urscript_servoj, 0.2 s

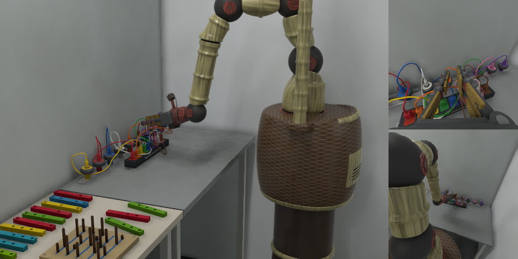R joints -32 16 67 85 -138 64 -8, 644 185 148, 94 -12 -31, -13 -99 0, 20. Torso joints 300. Base. Camera -664 1892 734, 51 -81 -28, -85 -53 0
servoj([-0.5517, 0.2857, 1.1657, 1.4915, -2.4126, 1.1091, -0.1364])
rq_move(217)
set_torso([0.300])
set_base([0.000, 0.000, 0.0000])

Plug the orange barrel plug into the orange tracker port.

servoj([-0.5523, 0.4047, 1.0769, 1.3744, -2.1452, 1.0960, -0.2457])
set_base([0.000, 0.000, 0.0003])
